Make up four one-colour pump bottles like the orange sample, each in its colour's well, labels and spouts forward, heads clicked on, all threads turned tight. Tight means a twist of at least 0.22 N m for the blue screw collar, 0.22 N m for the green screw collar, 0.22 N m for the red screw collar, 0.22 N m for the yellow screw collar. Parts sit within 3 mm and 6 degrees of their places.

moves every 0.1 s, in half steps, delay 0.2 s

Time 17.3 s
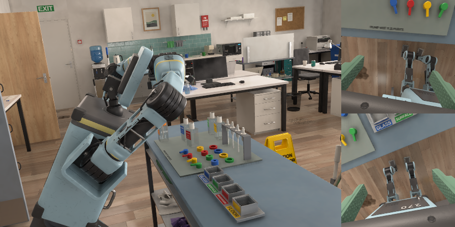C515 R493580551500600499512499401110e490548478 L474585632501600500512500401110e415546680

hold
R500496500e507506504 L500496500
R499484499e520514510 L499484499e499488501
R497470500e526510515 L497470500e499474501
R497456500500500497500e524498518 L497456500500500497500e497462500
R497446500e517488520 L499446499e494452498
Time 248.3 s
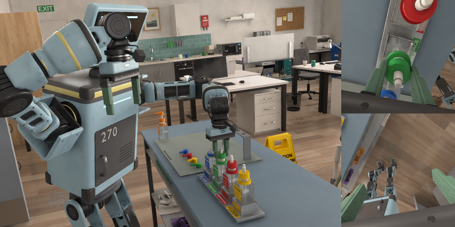C515 R462546454499600500451499413110e396523427 L540625544500600500405500468037e532566620

hold
hold
hold
L499500499500452500510
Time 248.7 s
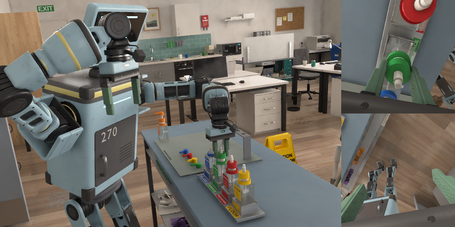C515 R462546454499600500451499413110e396523427 L540625544500600500405500469037e532567621

L500500500500404500500
L501502499500386500500
L503502500500384500500e500496500
L500500500500384500500
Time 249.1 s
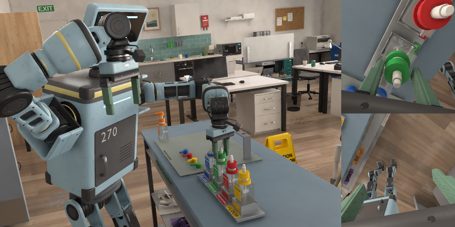C515 R462546454499600500451499413110e396523427 L539625544500600500422500438047e532567621

L500498500500384500500
L500500500500386500500
L500500500500386500500
L500500500500384500500
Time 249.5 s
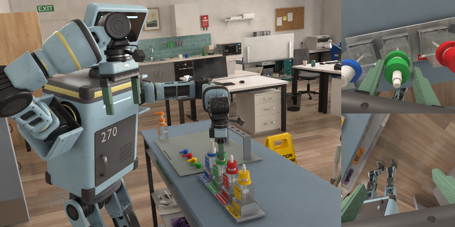C515 R462546454499600500451499413110e396523427 L540625544500600500497500400047e532567621

L500500500501384499500e500496500
L500500500501386499500
L500500500500384500500
L500502500500384500500
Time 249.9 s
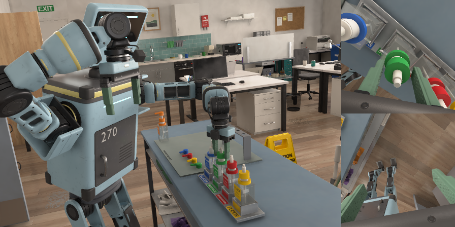C515 R462546454499600500451499413110e396523427 L540625544500600500575500433047e532567621

L500500500500386500500
L500500500500386500500e500498500
L500500500501384501500
L500500500501384499500
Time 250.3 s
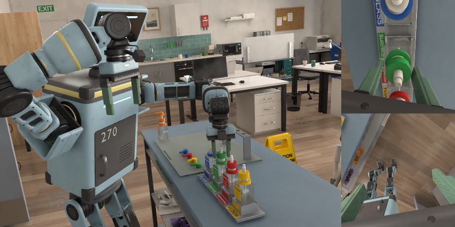C515 R462546454499600500451499413110e396523427 L540625544500600499599500514047e532568621

L500500500501386499500
L500500500500386500500
L500500500500384500500e500498500
L500500500500384500500
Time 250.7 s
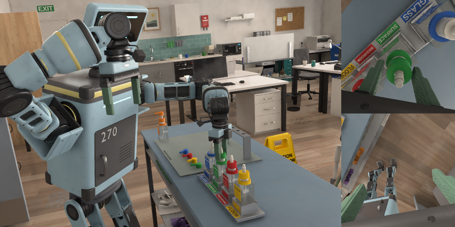C515 R462546454499600500451499413110e396523427 L540625544500600500553500585047e532569621

L500498500500386500500
L499500501501384501500
L500500500501384501500e501498499
L500502500501384499500
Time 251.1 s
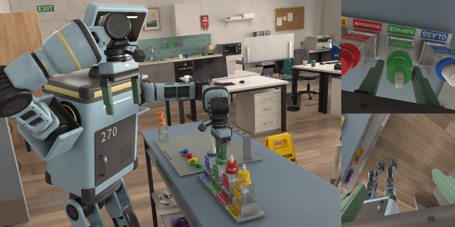C515 R462546454499600500451499413110e396523427 L540625544500600499470501595047e531569621

L500500500501394499500
L500498500500434500500
L500500500500476500500
hold
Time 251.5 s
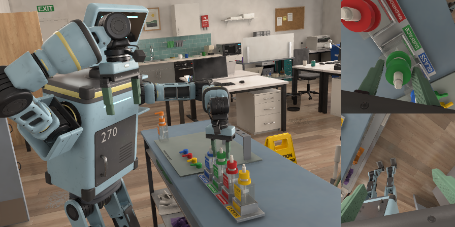C515 R462546454499600500451499413110e396523427 L540625544500600500409500541047e532569621

hold
hold
L500500500500518500486
L500500500500540500500
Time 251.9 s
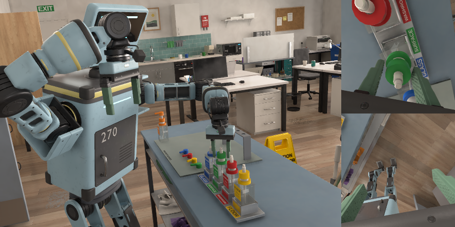C515 R462546454499600500451499413110e396523427 L540625544500600500405500531047e532569621

L500500500499570501500
L500500497499596501500
L500500497500610500500e500492497
L499500499500612500494
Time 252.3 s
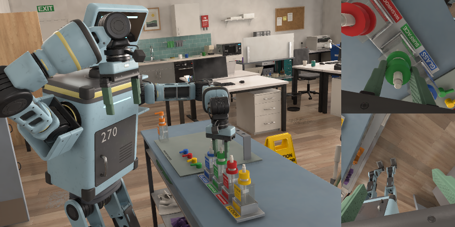C515 R462546454499600500451499413110e396523427 L540625544500600500424500565038e532569621

L501500499497612500500
L501502499497612500500
L501500499497612500500
L501500499499612499500
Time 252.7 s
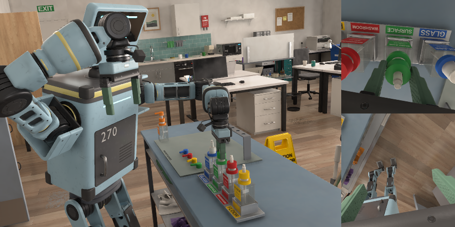C515 R462546454499600500451499413110e396523427 L539626544499600500498500600037e532569620

L501500499497612500500e501492501
L501502499497612500500
L499502499497614500500
L499502499499612501500
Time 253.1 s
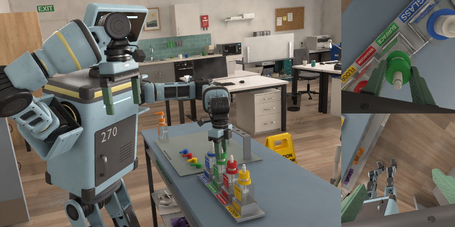C515 R462546454499600500451499413110e396523427 L540626544500600500573500568037e532568620

L500502500499612501500
L500502500499612501500
L500502500499612501500e500494500
L499502499500612500500
